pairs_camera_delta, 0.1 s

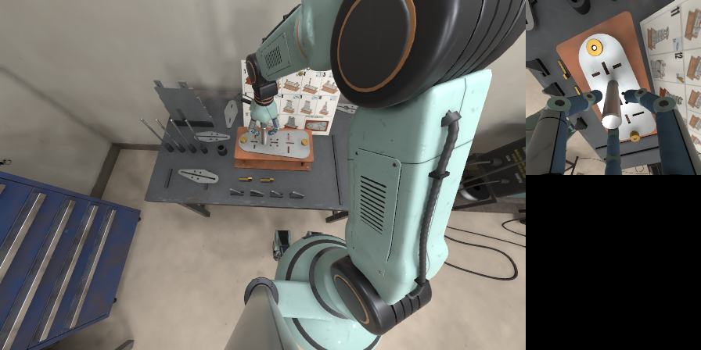R 2 -175 671, -1 37 93, 82 -53 22, 38, tips 0 -27 146, 23 13 147, -24 14 146. Base. Camera 1500, 0 -37 -93

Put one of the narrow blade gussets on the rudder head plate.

position x=+0 y=-2 z=-5 grip=-1 thumb thumb_x=+0 thumb_y=+0 thumb_z=+0 index index_x=+0 index_y=+0 index_z=+0 middle middle_x=+1 middle_y=+0 middle_z=+0 | base forward=+0 left=+0 turn_left=+0.0
